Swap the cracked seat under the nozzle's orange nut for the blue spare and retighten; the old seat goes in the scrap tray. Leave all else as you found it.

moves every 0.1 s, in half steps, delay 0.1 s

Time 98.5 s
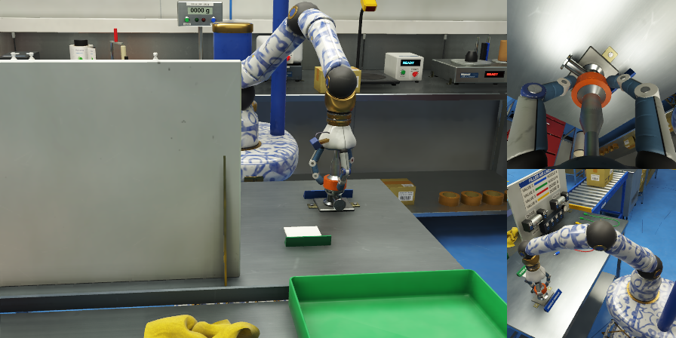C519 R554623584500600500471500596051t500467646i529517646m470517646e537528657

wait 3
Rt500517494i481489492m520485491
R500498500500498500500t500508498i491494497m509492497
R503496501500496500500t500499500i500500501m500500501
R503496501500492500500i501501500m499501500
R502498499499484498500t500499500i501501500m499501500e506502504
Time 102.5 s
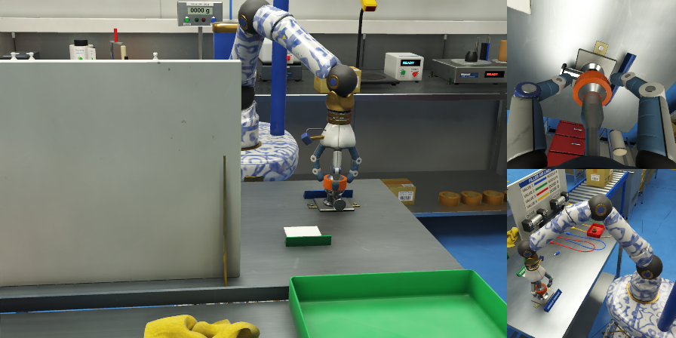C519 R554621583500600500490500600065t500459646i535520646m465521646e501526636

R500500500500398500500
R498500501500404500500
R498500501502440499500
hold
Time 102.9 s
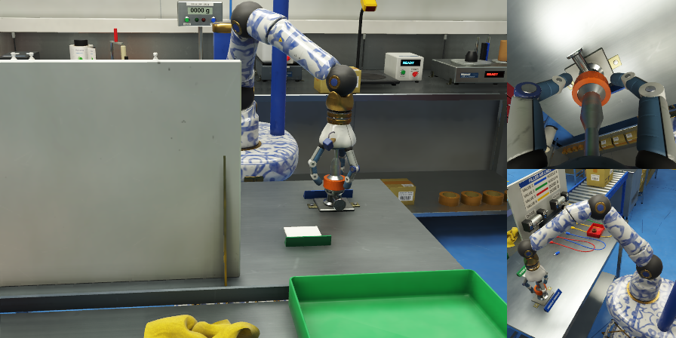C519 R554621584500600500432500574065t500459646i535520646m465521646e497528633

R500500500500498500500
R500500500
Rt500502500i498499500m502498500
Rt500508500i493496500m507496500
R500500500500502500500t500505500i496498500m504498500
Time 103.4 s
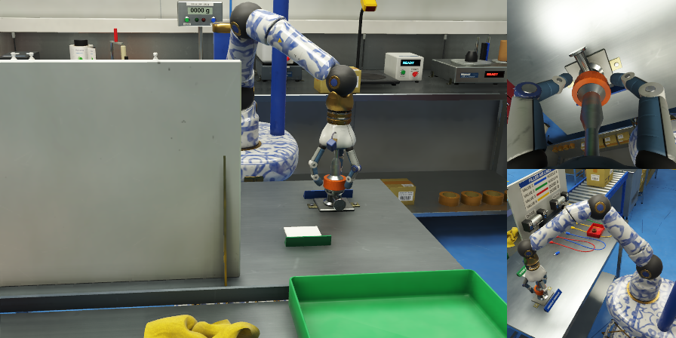C519 R554621584500600500432500573060t500462646i533519647m467519646e497528633

Rt500510498i486492496m513492496
R500500500500504500500t500523491i470483485m530482485
R500498500500508500500t500536482i457475470m543475470
R500498500500518500500t500538480i456475467m545474467
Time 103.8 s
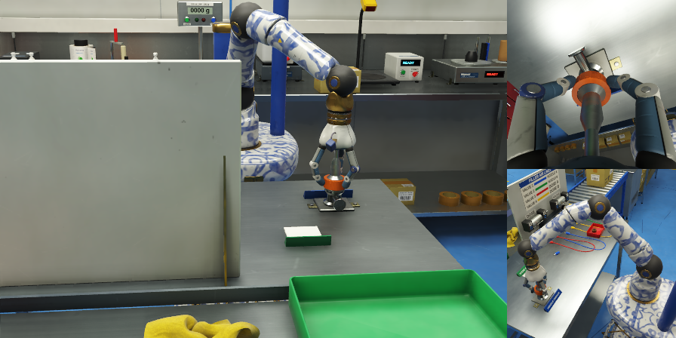C519 R554622584500600500434500575051t500467645i529516646m471517646e497528633

R500498500500552500500t500537480
R500498500500588500500t500536481
R500496500498606501500
R500496500498608501500i456474467
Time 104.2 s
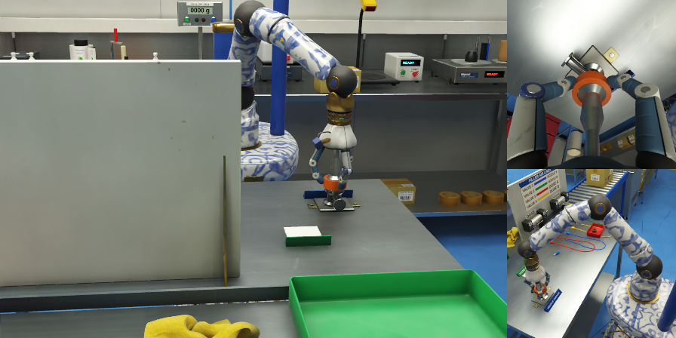C519 R554622584500600500485500599050t500467645i529517645m472517645e501526635

R500496500500606500500
R500496500500606500500
R500496500500608500500
R500496500498608501500
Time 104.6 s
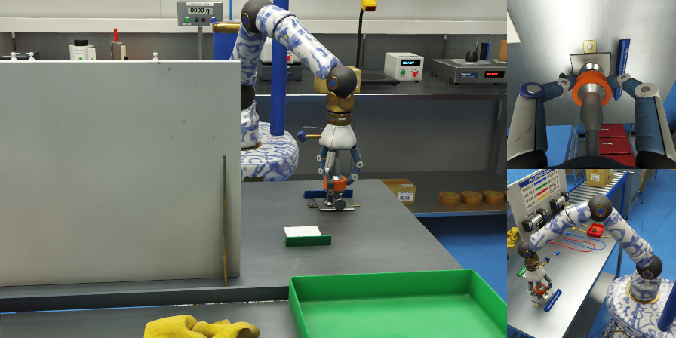C519 R554622584500600500561500579050t500467645i529516645m472517645e505524639

R500496500498608501500
R500496500500608500500i455475467m542473468
R500496500500608500500
R499496498500606500500
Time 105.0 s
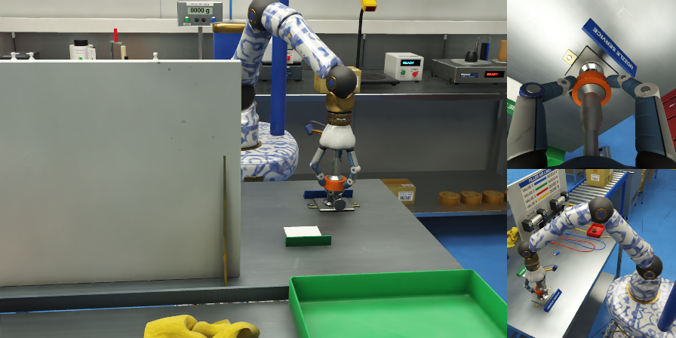C519 R554622584500600500600500509050t500467645i529516645m472517645e510523642

R499496498498606501500
R500496500498606501500
R500496500500608500500
R499496498500608500500
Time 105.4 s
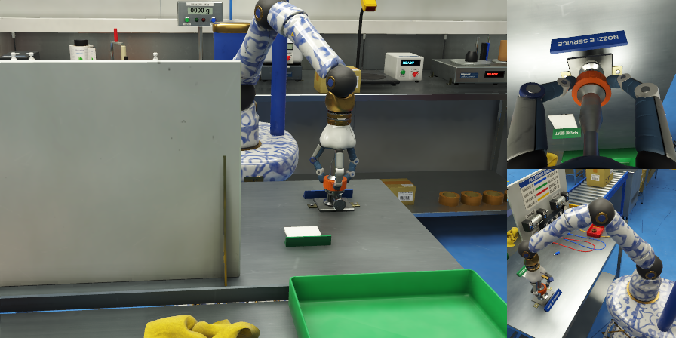C519 R554622584500600500575500434050t500467645i529516645m472517645e514522645

R499496498500608500500
R500496500500608500500
R500496500500608500500
R500496500500608500500
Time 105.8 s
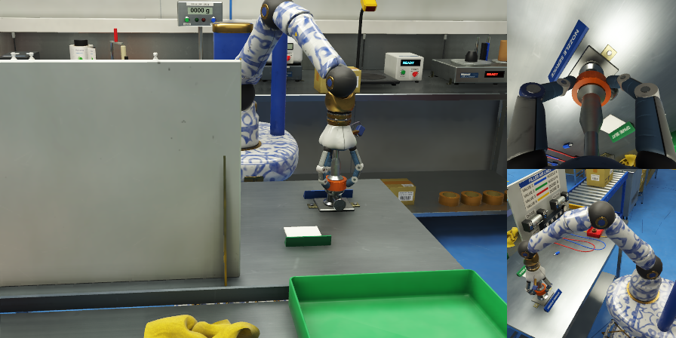C519 R554622584500600500503500400050t500467645i529516645m472517645e519522647

R499496498500606500500
R499496498500606500500
R500496500500608500500
R500496500500608500500
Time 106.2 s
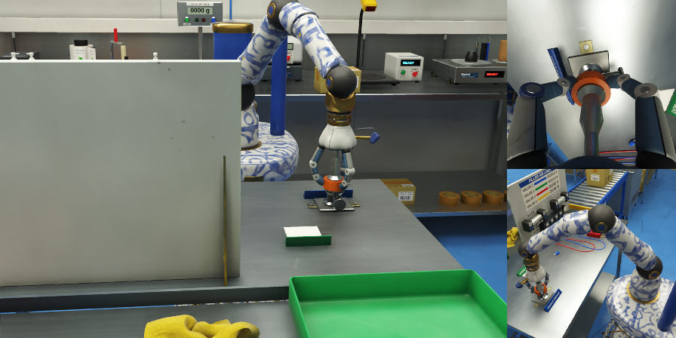C519 R554622584500600500430500428050t500467645i528517645m471516645e523523650

R500496500500608500500
R500496500500606500500
R500496500500592500500
R500496500500580500500
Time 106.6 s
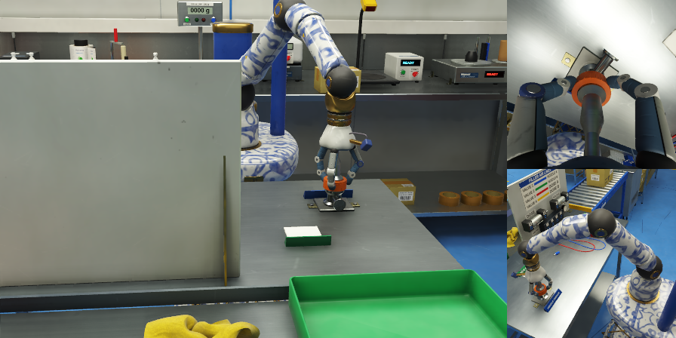C519 R554623584500600500400500497050t500467645i528517645m471517645e528524652

R500496500500568500500
R500496500500558500500
R499496498500550500500
R499496498500542500500m540470468
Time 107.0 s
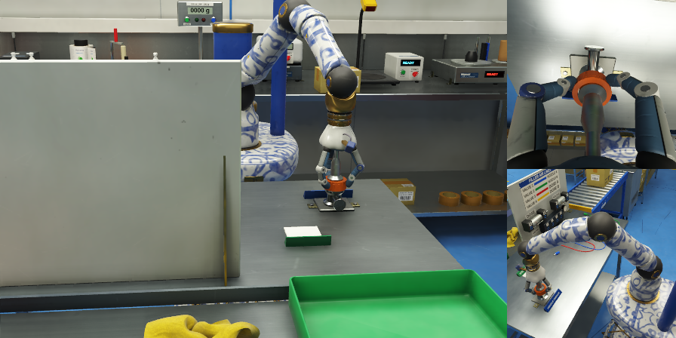C519 R554623584500600500409500541050t500468645i531512645m475521645e530525653

R500496500500530500500i453481467m538466467
R498496501500520500500
R498496501500514500500i451486468m535462468
R500496500500512500500i450487467m534461467
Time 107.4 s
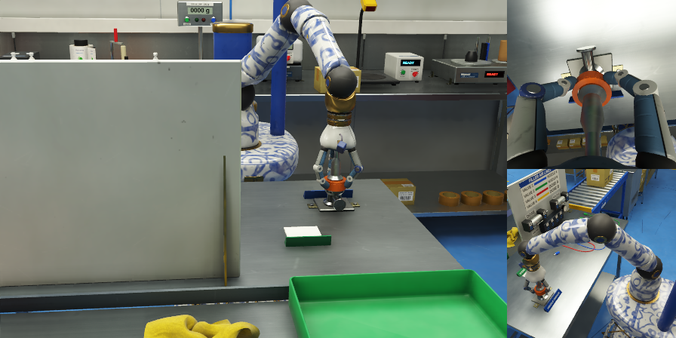C519 R554623584500600500416500555050t500468645i532509645m477524645e531525654

R500496500500514500500
R500496500500514500500i450488468m534459467
R498496501500514500500
R500496500500516500500i449490468m534458466
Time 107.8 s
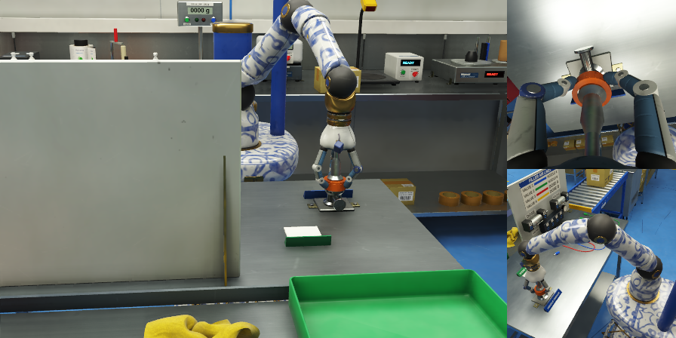C519 R554623584500600500420500561050t500468645i531509645m476523645e532525654

R500496500500516500500
R500500500500496500500i449491468m533457466
hold
Ri450491468m533457465
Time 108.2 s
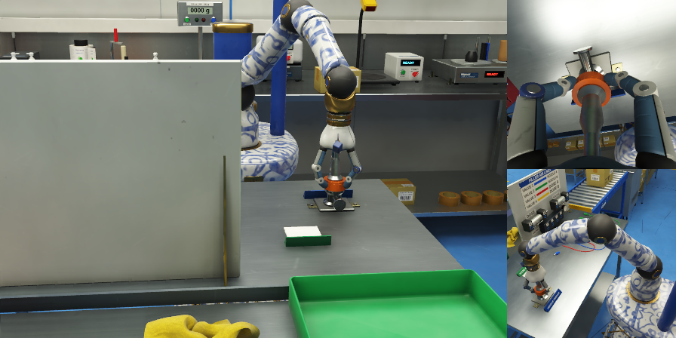C519 R554623583500600500419500559049t500468645i529511645m474522645e532525654

hold
Rt501536481i451491468m534457465
R500500500500500500500
Rt501536481i451492469m534456465
hold
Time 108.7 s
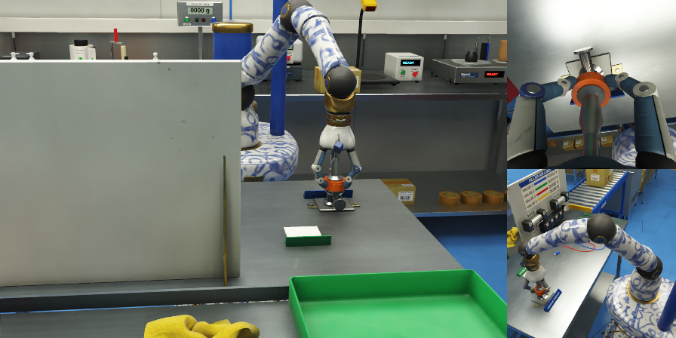C519 R554623583500600500418500557049t500468645i527514645m472521645e531525654

hold
R503498503500504500500t500523491i468489484m532470478
R503498503500500500500t500504499i495497499m505494499
R503498503500496500500t500499500i501499500m500501500
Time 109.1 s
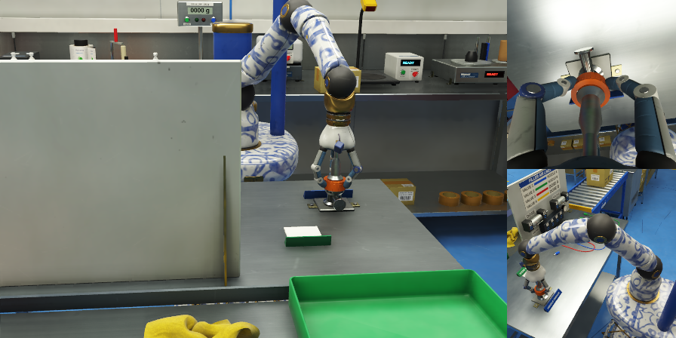C519 R554623583500600500417500556050t500467645i526516645m472521646e531525654

R503496503500494500500t500499500i501500500m499501500
R501490504t500499500i501500500m499500500
R501482504t500498500i501500500m498500500
R501476504t500492500i507504500m493502500
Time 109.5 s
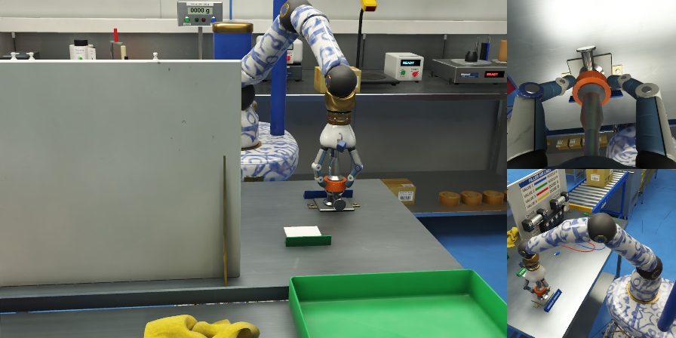C519 R554621584500600500415500553056t500464645i531518646m470522646e531524655

R501468502t500486501i514508500m488504500
R500450500t500485501i516509500m486505500
R500432500i510506500m490503500
R498416501
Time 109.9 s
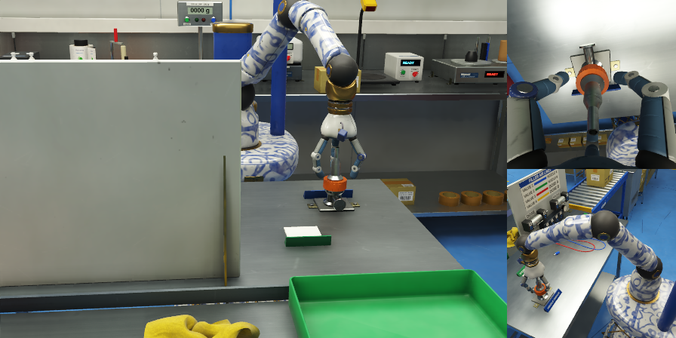C519 R554612584500600500416500554084t500450646i544525647m458526646e528522657

R498406501
R497416503492498497500
R496432506484498491500m499500500
R494444511478496487500
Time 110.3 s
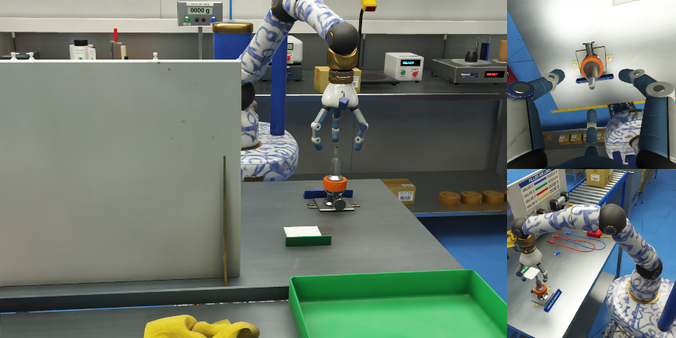C519 R554594584502600495415505553089t500447646i546527646m455526646e522516663

R494456511473496485500
R494462511470496484500
R492464512468494484500
R492464512468494484500
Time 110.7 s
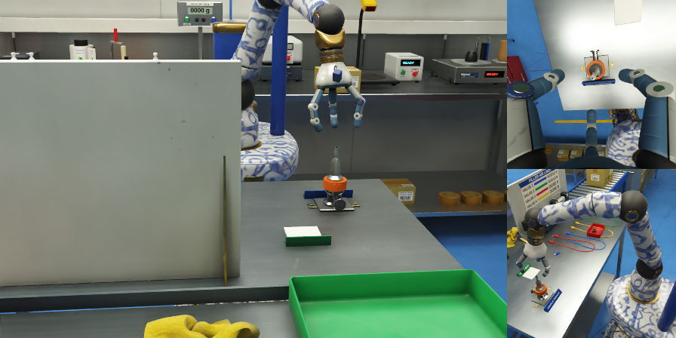C519 R553584586514596475415525547090t500447646i546527646m455526646e508507676

R494466511471496486500
R493470509475496486500
R494474507478496487500
R496480506484498491500
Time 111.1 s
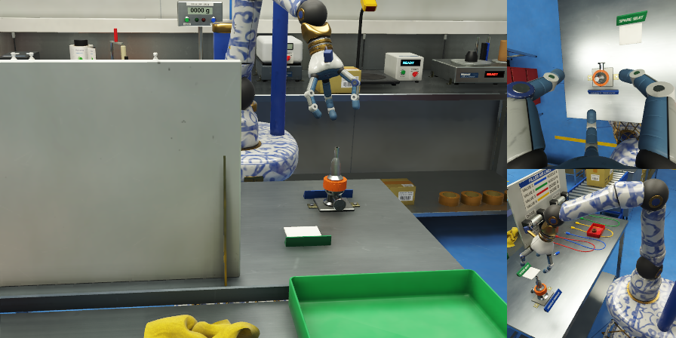C519 R552576588526586456418543537090t500447646i546527646m455526646e493504684

R500488504490498495500
R501494502495500498500
hold
R500500500500500500500
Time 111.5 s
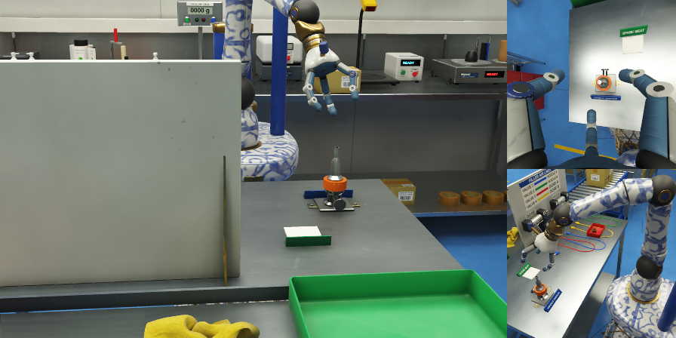C519 R552574588529582450419549533090t500447646i546527646m455526646e490503685

hold
hold
R498500501
hold
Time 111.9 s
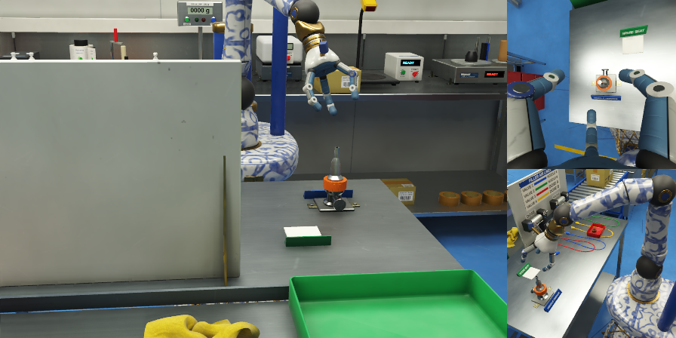C519 R552574588529582450419549533090t500447646i546527646m455526646e490503685

hold
hold
hold
hold
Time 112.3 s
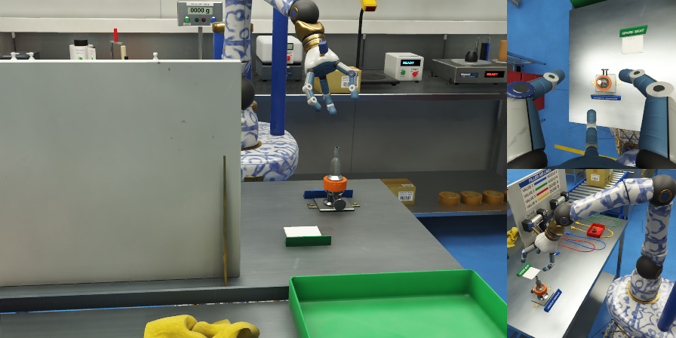C519 R552574588529582450419549533090t500447646i546527646m455526646e490503685

done
